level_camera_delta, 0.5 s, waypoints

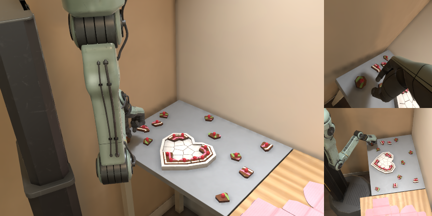R -162 851 1216, 1 100 -1, 44 0 90, 10, tips 19 36 149, 20 77 151, 8 52 89, -13 48 80. Camera 1719, -2 52 86, 100 4 0

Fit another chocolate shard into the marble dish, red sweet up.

R475511520501478501499t500499500i500500500m500500500r500500499
